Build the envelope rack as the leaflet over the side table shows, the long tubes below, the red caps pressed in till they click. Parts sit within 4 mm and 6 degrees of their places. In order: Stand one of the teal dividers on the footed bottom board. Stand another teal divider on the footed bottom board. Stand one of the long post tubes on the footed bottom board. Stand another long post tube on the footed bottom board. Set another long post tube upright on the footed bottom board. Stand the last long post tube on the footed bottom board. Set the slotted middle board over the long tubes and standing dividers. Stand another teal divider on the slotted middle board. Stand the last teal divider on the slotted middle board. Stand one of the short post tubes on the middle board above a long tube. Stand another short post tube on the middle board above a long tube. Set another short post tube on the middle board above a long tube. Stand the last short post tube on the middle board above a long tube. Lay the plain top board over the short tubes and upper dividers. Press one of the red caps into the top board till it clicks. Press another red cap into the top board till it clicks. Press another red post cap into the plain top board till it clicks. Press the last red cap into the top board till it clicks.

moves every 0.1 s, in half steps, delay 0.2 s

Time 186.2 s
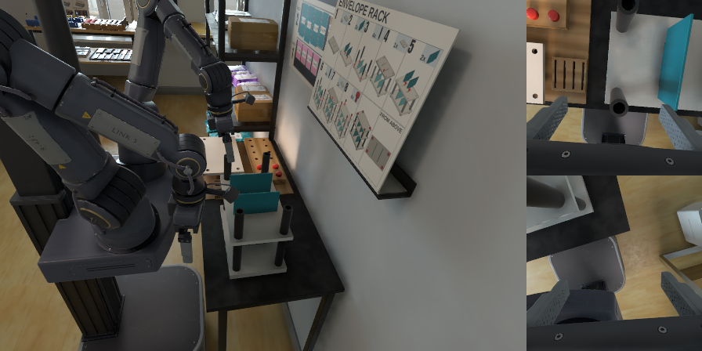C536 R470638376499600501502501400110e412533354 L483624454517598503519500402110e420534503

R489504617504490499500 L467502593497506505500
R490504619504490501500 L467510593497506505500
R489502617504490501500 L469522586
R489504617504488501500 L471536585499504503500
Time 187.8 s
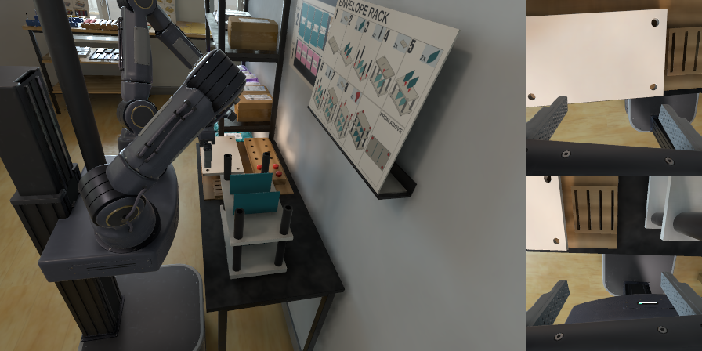C536 R462644473497600506532506405110e482555403 L457655531504600494504494400110e412537511

R491562589504492499500e499564589 L467550588499506503500
R492568587504492501500 L471550581499506504500e524544562
R493566582503492501500 L479544566e517542553
R492564572502492499500 L483536545
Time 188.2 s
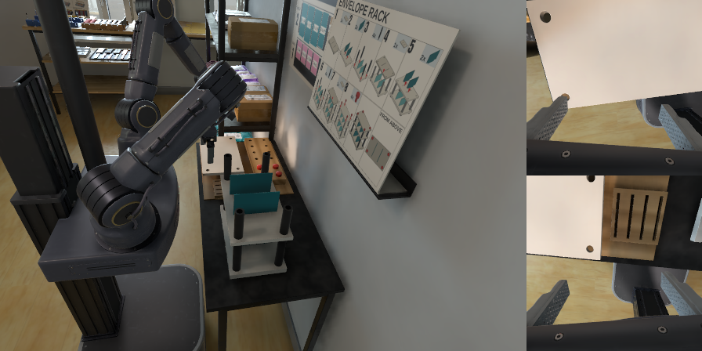C536 R460657493497600506538507408110e481568423 L450666551501600492500492400110e419545524

R493560557504494499500 L490526526502502499500
R498548532 L497512509
R499536515 L500502500
R499518504 L499498498
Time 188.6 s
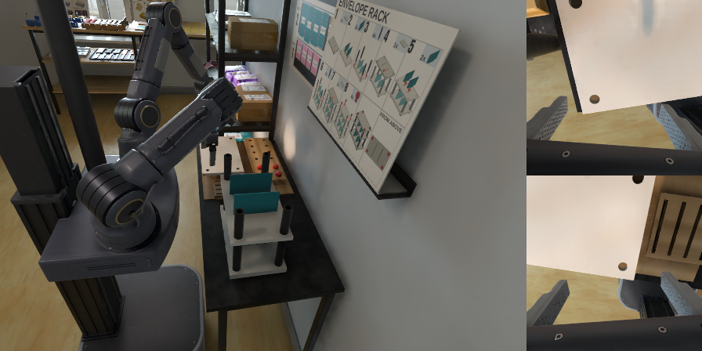C536 R458671508496600507542508410110e478580435 L447674560500600492499492400110e421550530

hold
hold
hold
hold
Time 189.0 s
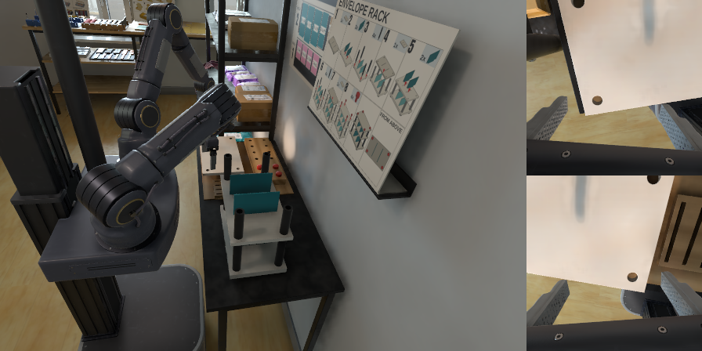C536 R458674509496600507542508410110e477582436 L447674560500600492499492400110e421550530

hold
R501498496 L501496496
hold
R501498496 L501498496
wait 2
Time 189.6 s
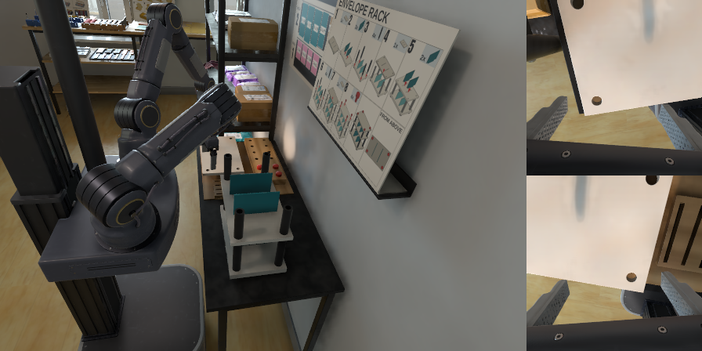C536 R459674509496600508542508410110e478581436 L448674560500600492499492400110e421550530

R499508498 L499508498
R499518498 L499520498
R499530498 L500530500
R497534499 L500534500
R498530501 L499530498
